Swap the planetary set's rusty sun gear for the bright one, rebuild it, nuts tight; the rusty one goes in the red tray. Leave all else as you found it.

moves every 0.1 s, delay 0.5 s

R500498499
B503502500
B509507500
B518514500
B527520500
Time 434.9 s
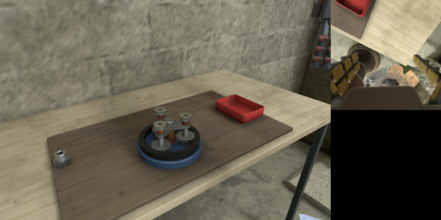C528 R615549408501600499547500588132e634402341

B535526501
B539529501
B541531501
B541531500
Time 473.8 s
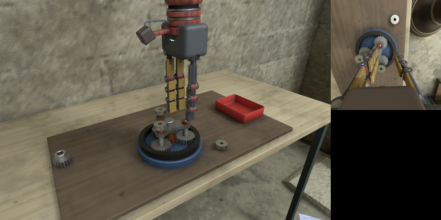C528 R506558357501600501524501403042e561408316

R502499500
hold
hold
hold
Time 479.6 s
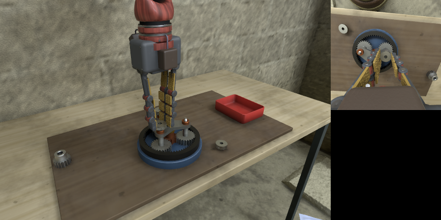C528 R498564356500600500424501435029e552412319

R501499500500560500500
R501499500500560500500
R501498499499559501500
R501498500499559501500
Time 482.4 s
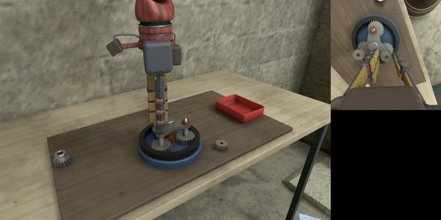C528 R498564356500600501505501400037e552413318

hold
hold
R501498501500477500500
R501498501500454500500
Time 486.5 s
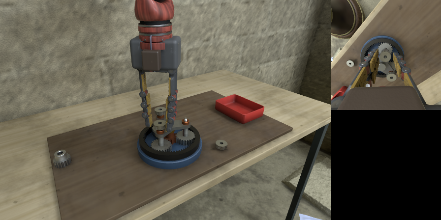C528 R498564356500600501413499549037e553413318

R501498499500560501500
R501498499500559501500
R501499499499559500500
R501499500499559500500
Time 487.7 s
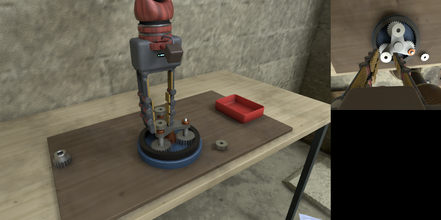C528 R498564356500600501599500516037e553413318

R501499500500555501487
R501498500500537501500
R502498500500517500500
R501498500500505500500
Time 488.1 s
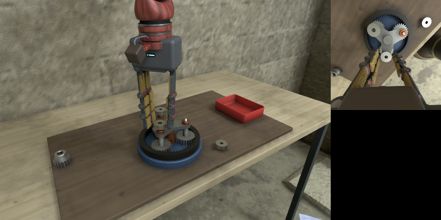C528 R498564356500600500578500438037e553413318

R501499499500501500500
hold
hold
hold
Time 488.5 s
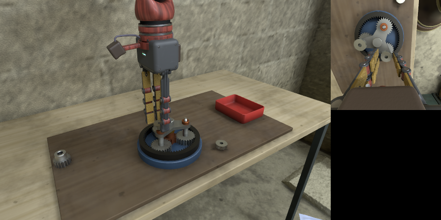C528 R498564356500600501544500410032e553413318

hold
R500498501500477500500
R500498501500454500500
R500498501500441500500
R500498500501439501500
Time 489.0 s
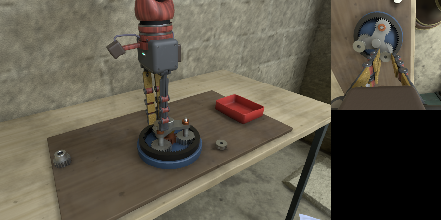C528 R498564356500600500544500410027e553413318

R500498500501439501500
R500498500500439500500
R500498500500440500500
R500498500500440500500
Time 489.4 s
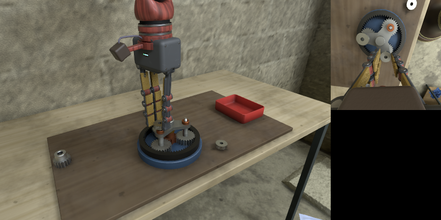C528 R498564356501600500581499442027e552413318

R500498500501439500500
R500498500501439500500
R500498500501439500500
R500498500500440500500
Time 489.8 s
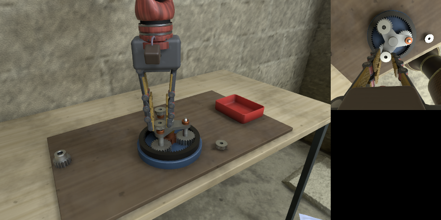C528 R498564356500600500598500521027e553413318

R500498500500439500500
R501498500501439500500
R501498500501439500500
R501498500501440500500
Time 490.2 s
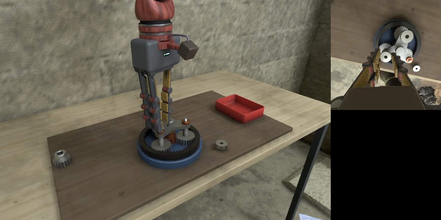C528 R498564356500600500550500586027e553413318

R501498500500440500500
R501498500500440500500
R501498500501440500500
R501498500501440500500
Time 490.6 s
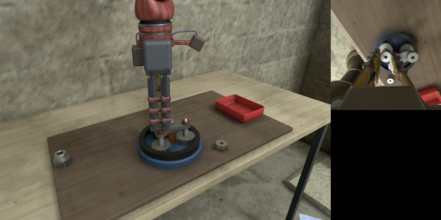C528 R498564356500600500470500595027e553413318

R501498500501440500500
R501498501501440500500
R501498501501440500500
R501498501501444500510
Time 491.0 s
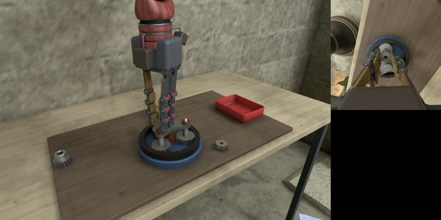C528 R498563356500600500405500533027e553413318

R501498501500464500500
R501499501500490500500
R501499500500522500500
R501499499500545500500
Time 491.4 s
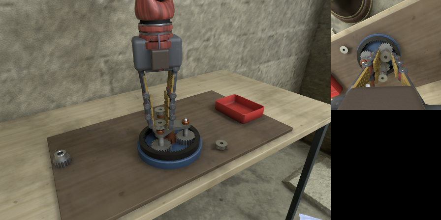C528 R498563356500600500412500452027e553413318

R501498499500557500500
R501498500500559500500
R501499500500560501500
R501499500500560501500
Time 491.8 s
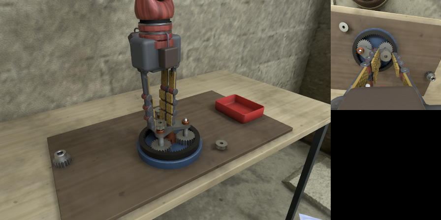C528 R498564356500600500413500451037e553413318

R502499500500559500500
R502498500499559500500
R501498500499559501500
R501498500500560501500
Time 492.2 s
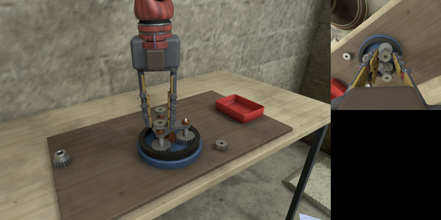C528 R498563356500600501402500520037e553413318

R501499499500560500500
R501499499499560500500
R501499500499559500500
R501498501500559500500
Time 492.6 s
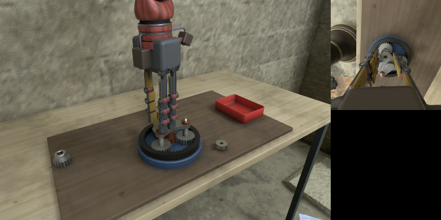C528 R498563356500600500457500590037e553413318

R501498500500559500500
R501498499500560501500
R501498499500560501500
R502499500500559501500
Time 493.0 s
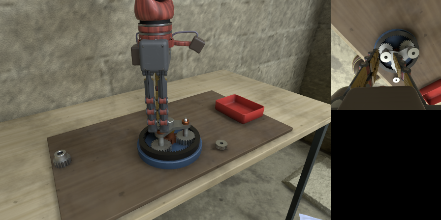C528 R498564356500600500528500596037e553413318

R501499500499559500500
R501499500499559500500
R501498500500560501500
R502498500500560501500
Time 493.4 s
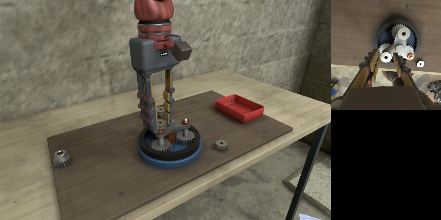C528 R498563356500600501594500535037e553413318

R502498499500559501500
R501498500499555500487
R500499500500538500500
R500499500500518500500
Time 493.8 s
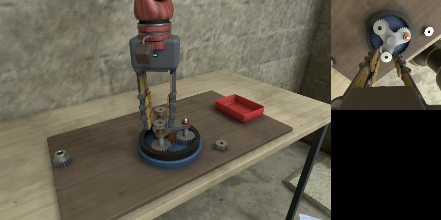C528 R498564356500600501594500465037e553413318

hold
hold
hold
hold
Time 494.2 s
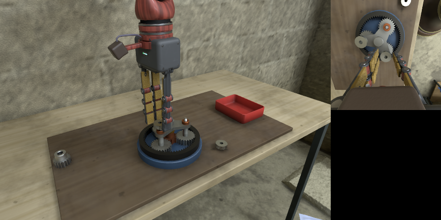C528 R498563356500600501545500411036e553413318

R501498501500500500496
hold
Re494497504
hold
Re495498503
hold
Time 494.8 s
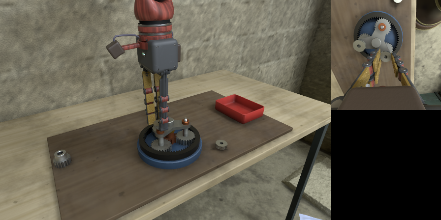C528 R498564356501600500544500410027e553413318

hold
hold
R501498501500477500500
R501498501500454500500
R501498501501441500500
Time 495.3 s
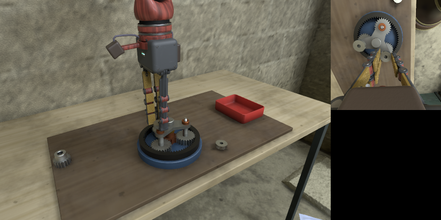C528 R498564356501600500544500410027e552412319

R501498501501439500500
R501498501500439500500
R501498501500439500500
R500498501500439500500
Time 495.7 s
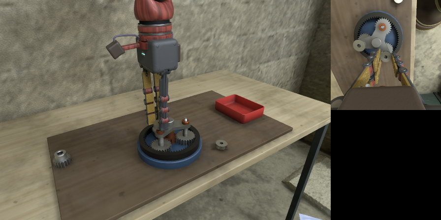C528 R498564356501600500560500420027e552412319

R500498501501439500500
R500498501501439500500
R500498501501439500500
R500498501500439500500
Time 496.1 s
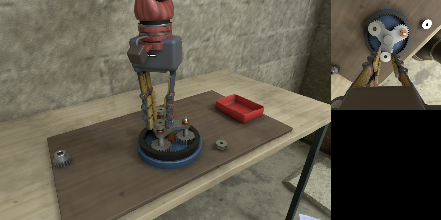C528 R498564356500600500600500500027e552412319

R500498501500440500500
R500498500501440500500
R500498500501439500500
R500498500501439500500
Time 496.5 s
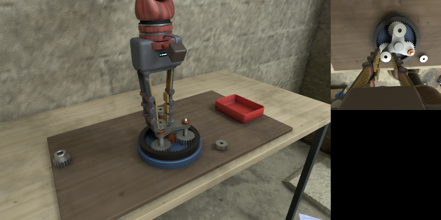C528 R498564356500600500574499567027e552412319

R500498500500439500500
R500498500500440500500
R501498500500440500500
R501498500501440500500
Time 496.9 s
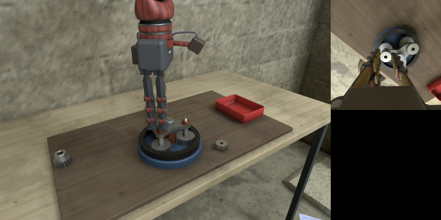C528 R498563356501600500491500600027e552412319

R501498500501440500500
R501498500501440500500
R501498500500440500500
R501498500500440500500
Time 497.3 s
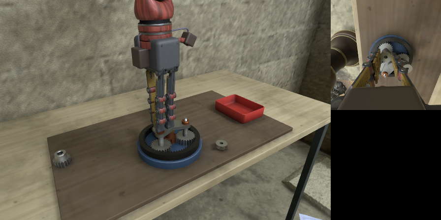C528 R498563356501600500427500568027e552412319

R501498500500444500510
R501498500500464500500
R501498500500490500500
R501498500500521500500
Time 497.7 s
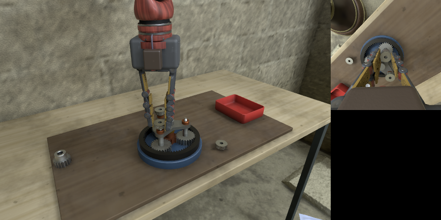C528 R498563356500600501402501482027e552412318

R501498500500545501500
R501498500500557501500
R501498500500559500500
R501498500500559500500
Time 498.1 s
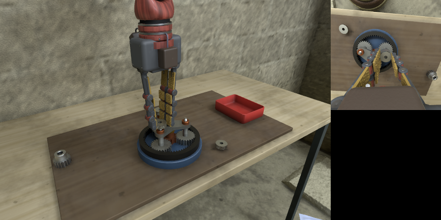C528 R498563356501600500423500436028e552412319

R501499500500560500500
R501499500500560500500
R501499500499560501500
R501498500500559501500
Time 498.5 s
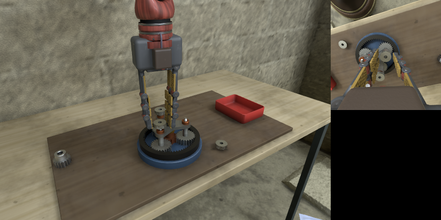C528 R498563356500600500401500489037e553412318

R502498500500559500500
R501498499500559500500
R501499499499560501500
R501499500499560501500
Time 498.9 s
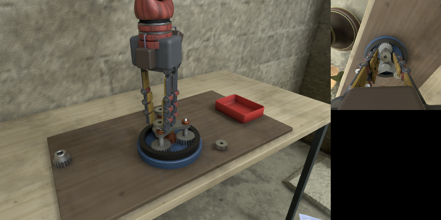C528 R498563356501600501425500566037e552412318

R502498500499559500500
R501498500500559500500
R501499500500559500500
R501499500500560501500
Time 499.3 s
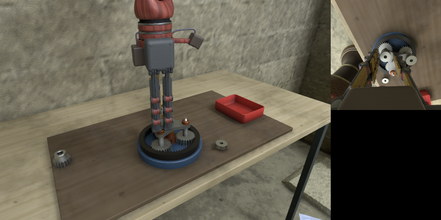C528 R498563356500600501497499600037e552412318

R501498500500560501500
R501498500500559501500
R501498499499559500500
R501499499499559500500
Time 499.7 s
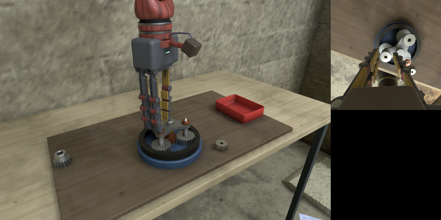C528 R498563356500600501578499563037e552412318

R501499500499560501500
R502499500500560501500
R502498500500556500487
R501498500500537500500
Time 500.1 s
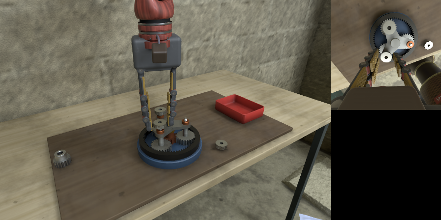C528 R498563356500600501600500496037e553412318

R500498500500517500500
hold
hold
hold
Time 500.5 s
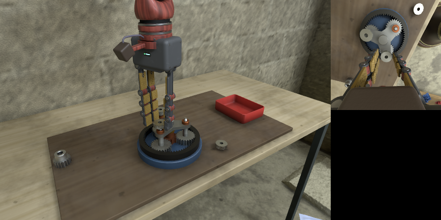C528 R498563356500600500564500423037e553412318

hold
R500498501500500501497
hold
hold
